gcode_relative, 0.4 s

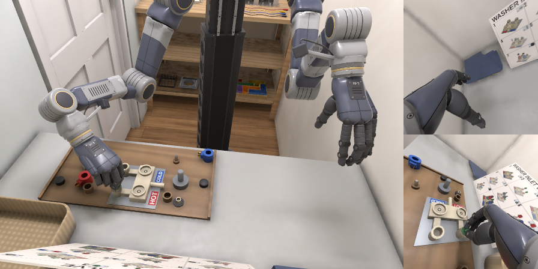R 473 -417 64, 9 5 -99, 70 71 10, 0, tips 15 40 124, 24 53 125, 6 49 124, -10 42 58, -21 41 53. L 582 80 257, 1 -1 -100, -100 2 -2, 96, tips 15 12 123, 21 -106 124, 4 -106 125, -13 -107 122, -28 -104 102. Base. Camera 965 -286 657, -73 15 -67, 17 99 4

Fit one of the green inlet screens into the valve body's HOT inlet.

T1 G91 G1 X-1.7 Y0.7 Z1.0 A0.2 B0.5 C0.0 S3.3
T1 M100 (thumb) -2.1 -8.4 1.4
T1 M100 (index) 1.2 7.1 1.5
T1 M100 (middle) 0.2 5.6 0.9
